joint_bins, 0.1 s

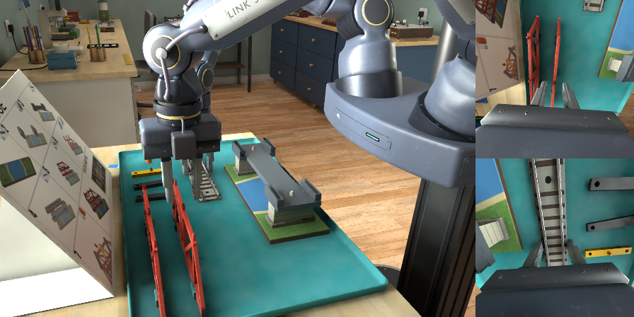R joints 6 63 10 91 -51 39 -47, 504 -152 18, 0 0 -100, 100 0 0, 49. L joints 5 58 18 72 -42 60 -61, 587 154 131, 0 0 -100, -100 0 0, 30. Torso joints 541. Base. Camera 667 700 444, -27 -87 -42, -96 29 1

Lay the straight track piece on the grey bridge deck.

127 121 131 131 131 132 127 91 128 128 128 128 128 128 128 70 128 128 128 128
